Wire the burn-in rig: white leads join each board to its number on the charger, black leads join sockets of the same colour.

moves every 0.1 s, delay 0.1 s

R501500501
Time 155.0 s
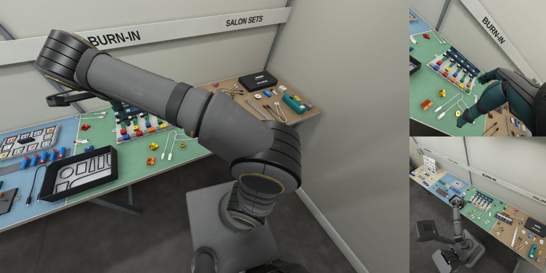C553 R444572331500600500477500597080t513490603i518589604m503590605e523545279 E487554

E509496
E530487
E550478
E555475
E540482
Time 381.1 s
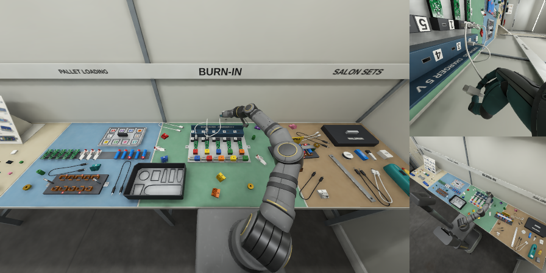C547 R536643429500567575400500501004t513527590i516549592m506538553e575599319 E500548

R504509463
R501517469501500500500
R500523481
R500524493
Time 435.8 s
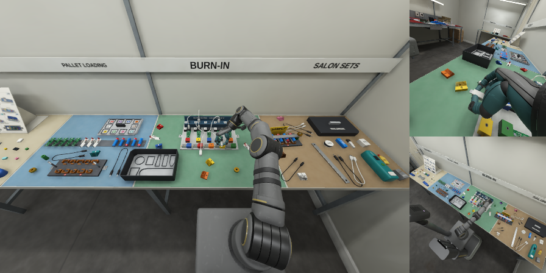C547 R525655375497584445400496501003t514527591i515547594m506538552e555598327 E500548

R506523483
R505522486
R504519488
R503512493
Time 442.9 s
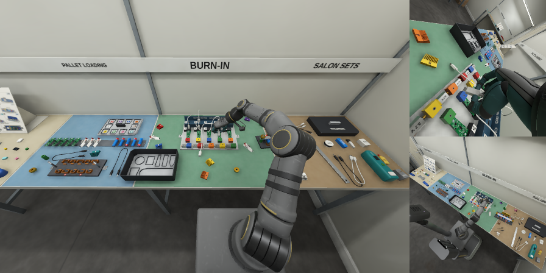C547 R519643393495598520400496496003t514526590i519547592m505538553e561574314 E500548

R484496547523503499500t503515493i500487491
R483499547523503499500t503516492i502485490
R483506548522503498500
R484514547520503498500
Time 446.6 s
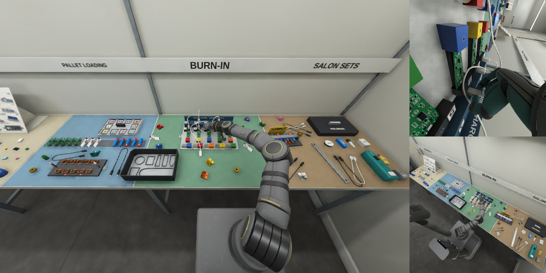C547 R508662426503561579400494508003t512527590i517547592m505538553e566602325 E500548

R502505500500506503500t504512494i501487492
Rt504512495
R501504500500502501500
hold
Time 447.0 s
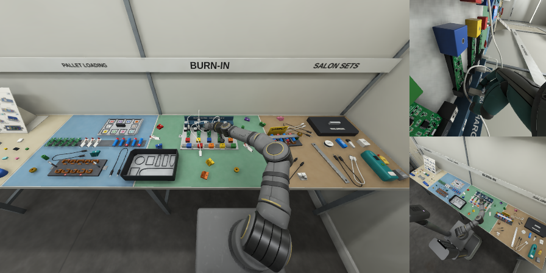C547 R508663426506561579401491514002t512527590i515547592m505538553e567604325 E500548

hold
hold
R501502500t505517491i504482488
R501501500t506521488i505480484
Rt506522487i505479483
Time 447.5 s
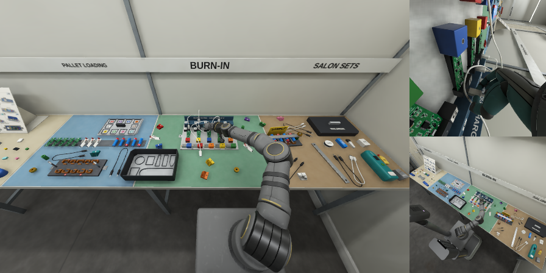C547 R508663426506561579401491514002t512528590i515547592m505538553e567604324 E500548

R500501500
hold
hold
R500499500
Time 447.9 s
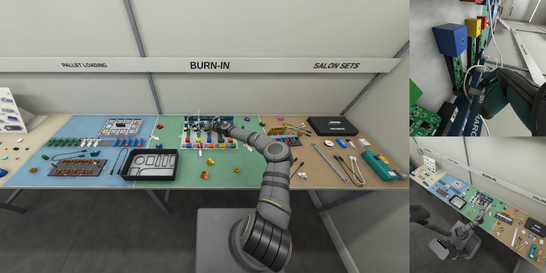C547 R508662426506561579401491514002t512528590i515547592m505538553e567604324 E500548

R500498500
hold
R499498500t505518490i504481487
Rt505514493i503485490m500500499
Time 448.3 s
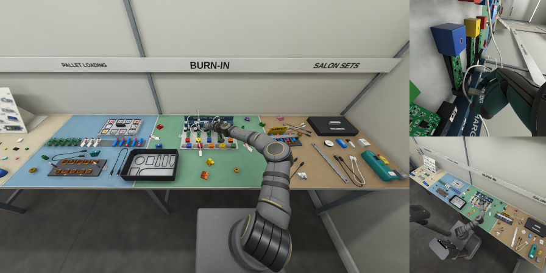C547 R508662426506561579401491514002t512528590i515547592m505538553e567603324 E500548

Rt504510495i502488493
Rt504511495
hold
Rt503512494i501487492
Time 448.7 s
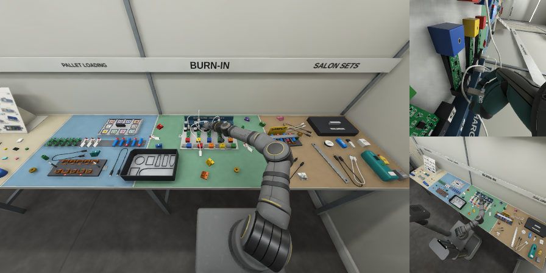C547 R508662426506561579401491514003t513527590i517547593m505538552e567603324 E500548

Rt504516491i502484488m500500501
Rt505523486i504478482
Rt504519489i503481486
R500501500t504515493i503485490m500500499
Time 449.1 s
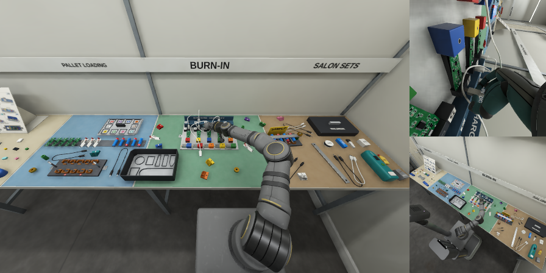C547 R508662426506561579401491514002t513527590i516547592m505538552e567603324 E500548

R499502499t504515492
R500503499t504518490i504483488
R500504499t504521487i504481485m500500501
R500505500499501500500t505523485i505479482
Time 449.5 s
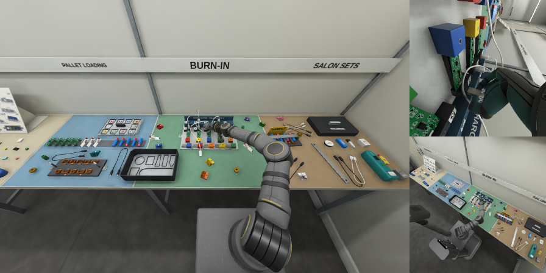C547 R508662426506561579401491514002t514527590i515546592m505538552e567603324 E500548

R500506500499502500500t506526483i506477480
R500507500500503500500t506527480i506475477
R500508500500503500500t507528479i507475476
R500509500500503500500
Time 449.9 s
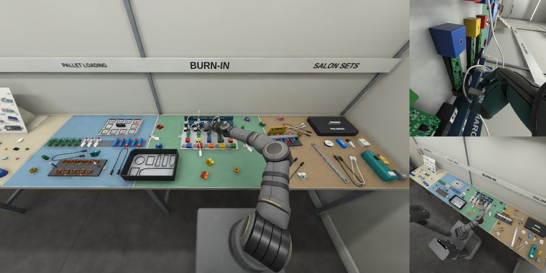C547 R508663426507561579402491516002t512528590i515546592m505538553e567603325 E500548

R500510500499503500500
hold
hold
hold
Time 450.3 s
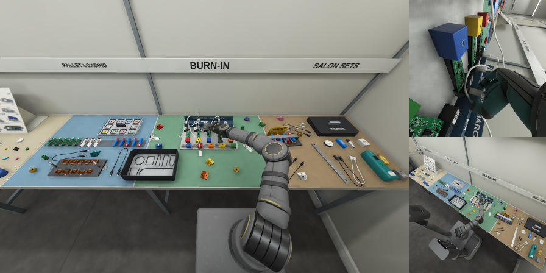C547 R508663427510561579402491520001t511528590i516547592m505538553e566604325 E500548

R501508499
R501510499500501500500
R501511499500502500500
R501512498
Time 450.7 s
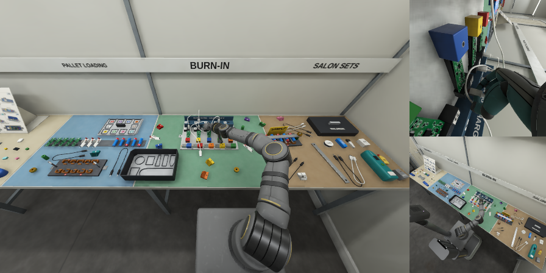C547 R508664427511561579403490520001t510529590i515547592m505538553e566604325 E500548

R501509499499502500500
R501509499499501500500
hold
hold
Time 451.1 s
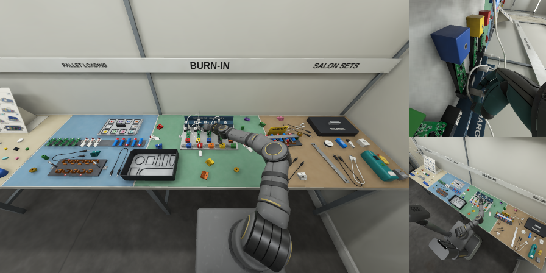C547 R508664427512561579403490522001t510529590i515547592m505538553e566604325 E500548

R501506499t507522485i505479483
R501503499t503508496i502491496
R501501500t500499500i500500501
R501498500i499501500
R501497500t500498500i498501499
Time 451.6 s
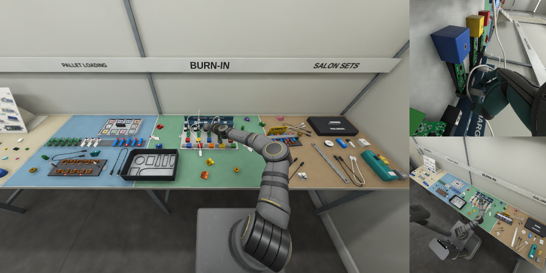C547 R508664426512561578403490522002t510528590i517548593m505538553e566604325 E500548

R501495500t501498500i500501499
R500488496t501495500i499506499m500500501
R499479490t503490500i499512499m500499504
R499467485499498500500t503493500i499510499m500500505
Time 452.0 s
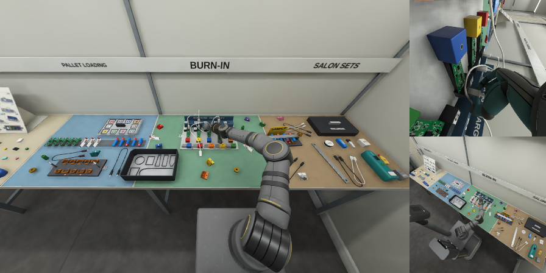C547 R508663425512561578403491522007t510525590i515551592m505538553e566602324 E500548

R498459482496495501500t503498500i500505500m500500505
R499454483492490503500m500500505
R500454483488487504500i500499500m500499504e489456484
R503458479484485504500m500499503
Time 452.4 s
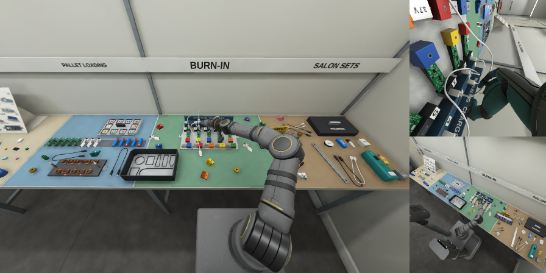C547 R507650420507564576402490518017t513519590i514560591m505538559e567588320 E500548

R506463473482486503500
R510470467481487501500
R512478463480488500500
R513485461479490499500
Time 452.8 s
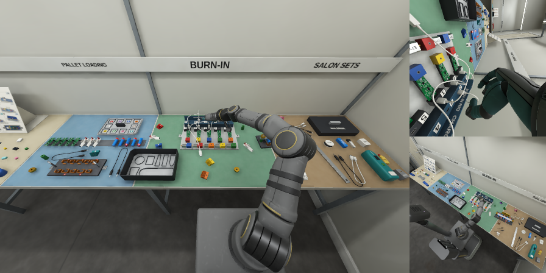C547 R508636410493578562401489503016t514519590i514559591m505537562e563574314 E500548

R514490460478491498500
R514493460478492497500
R514496460478494496500
R514497461477495495500
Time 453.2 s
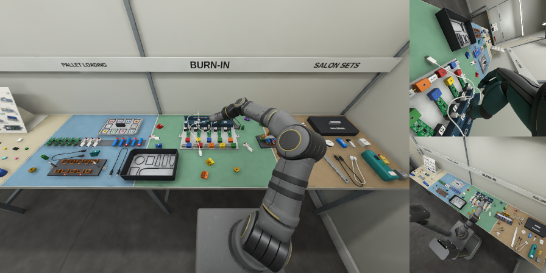C547 R513632396488591539401490494016t514519590i514559591m505536562e562568309 E500548

R514498462477496495500
R513499462477497494500
R512499463478499493500
R511499466480500493500
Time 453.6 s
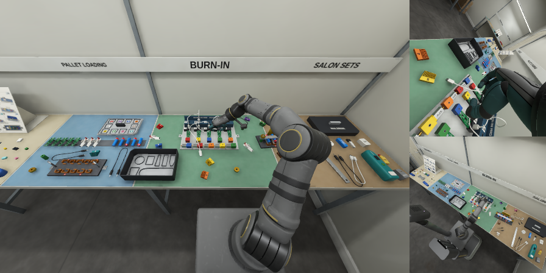C547 R518631381493599512401494491016t514519590i514559591m505536562e560565306 E500548

R510499472483500494500
R507500482488500496500
hold
R501500498
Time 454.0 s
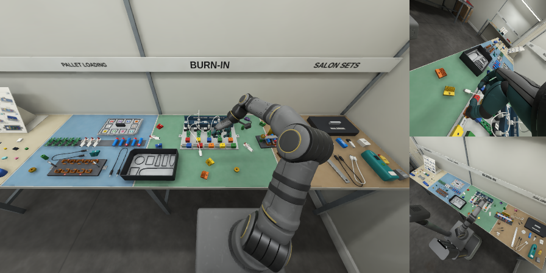C547 R521631370500600491400500492016t514519590i514559591m505536562e559563305 E500548

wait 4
R500500501
hold
hold
R500500500
hold
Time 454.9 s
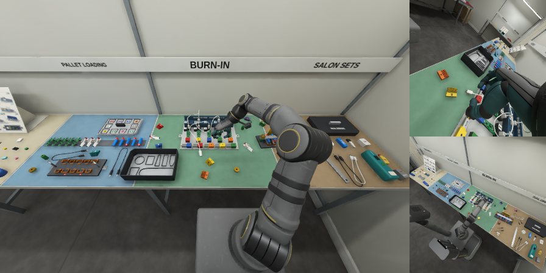C547 R521631369501599489400500492016t514519590i514559591m505536562e558563305 E500548

hold
B501504500
B505515500
B511531500
B515544499
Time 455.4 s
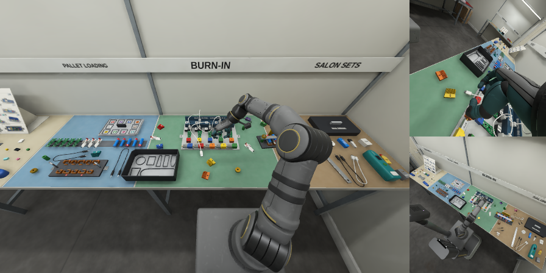C547 R521631369500599490400500492016t514519590i514559591m505536562e559563305 E500548

B517550499
B516548499
B514540500
B509526500
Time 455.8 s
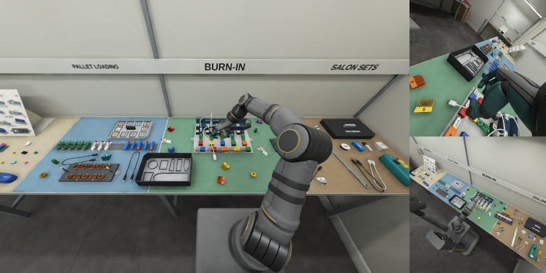C547 R521631369501599489400500492016t514519590i514559591m505536562e561563304 E500548

hold
hold
hold
R500500500
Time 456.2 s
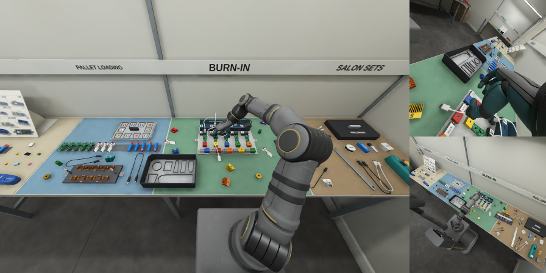C547 R521631369501599489400500492016t514519590i514559591m505536562e558563305 E500548

hold
hold
hold
R500509500
R500520500
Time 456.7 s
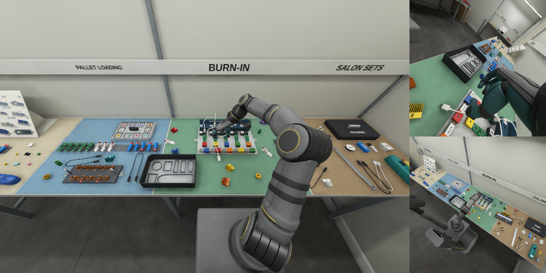C547 R521631369501599489400500492016t514519590i514559591m505536562e558563305 E500548

R501534500
R501542500
R501544500
R501541500501499500500
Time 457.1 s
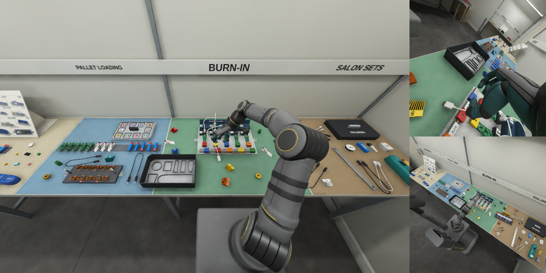C547 R521641369501599489400500492016t514519590i514559591m505536562e560566308 E500548

R501531500
R501522500
R500512500
hold
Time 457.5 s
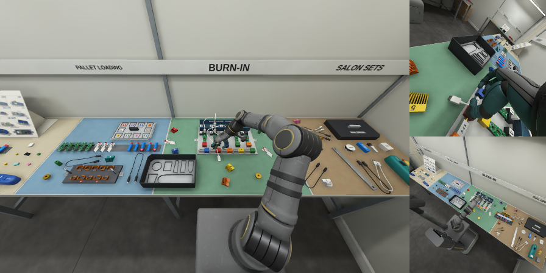C547 R521654369501599490400500491016t514519590i514559591m505536562e561571312 E500548

hold
hold
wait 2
R501508499499497500500
R501518498499494500500
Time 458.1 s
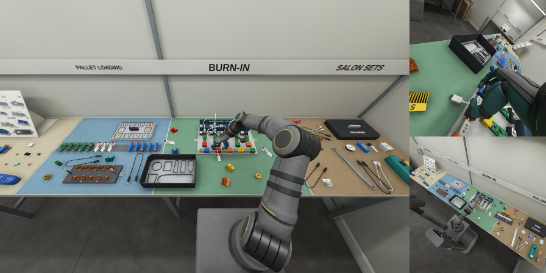C547 R521655369501599490400500491016t514519590i514559591m505536562e562571312 E500548

R500528497498492500500
R500533497498492500500
R500533497498494500500
R501528498
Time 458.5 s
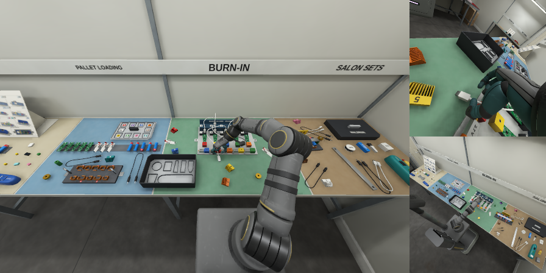C547 R522665368502599488402500482016t514519590i514559591m505536562e562577316 E500548

R500521498
R501514499
hold
hold
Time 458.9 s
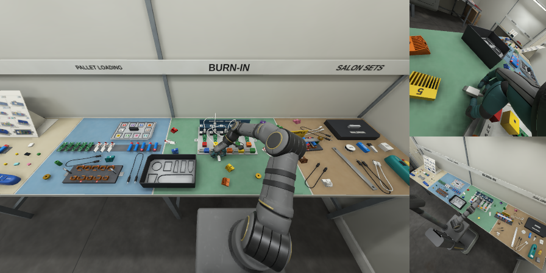C547 R522673367502599487402500480016t514519590i514559591m505536562e562582319 E500548

R500500500
hold
hold
hold
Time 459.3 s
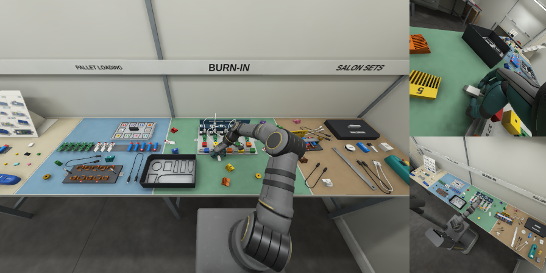C547 R521673368502599487402500480016t514519590i514559591m505536562e562582320 E500548

R500500499501500499500t501505500i500495500
hold
Ri501495500
Ri500495500
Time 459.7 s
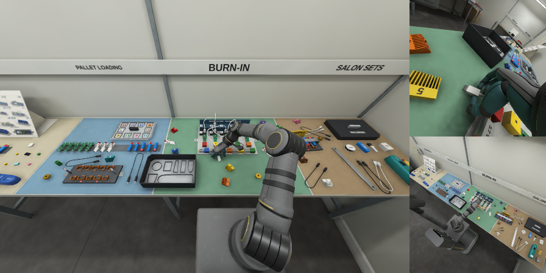C547 R521673367503599488402501480010t514523590i514555591m505536562e562582319 E500548

Rt500501500i500495500
Rt500502500i500495500
Rt500503500i500499500
Rt500502499i500497499
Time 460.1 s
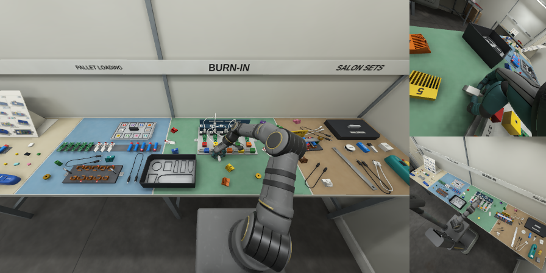C547 R521673367503599488402501480006t514525591i515551592m505536562e562582319 E500548

Rt501508496i502491495m500500498
R501498500t502513493i503486492m500500497
R501490500t502515493i503485492
R500479499501500501500m500500497
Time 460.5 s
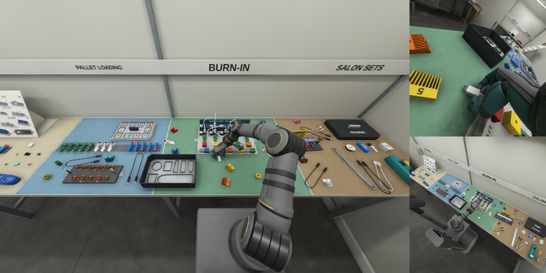C547 R522673367503599488402501480004t515526590i515550591m505537560e562582319 E500548

R500465499505501501500i503485491
R500455499510503501500m500500497
R499446502515504501500
R497444509518504502500
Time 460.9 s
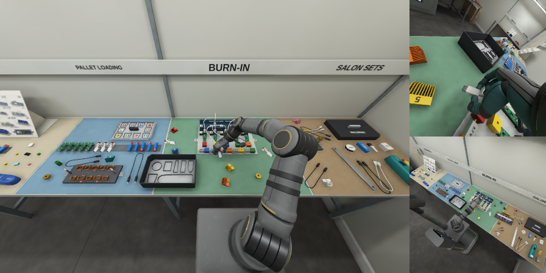C547 R521660367502600496402501483004t515526590i516549592m505537557e562574314 E500548

R493451523519504502500t502515492m500500498
R490462537520505502500
R487474548520505502500
R485481554521505503500m500501498
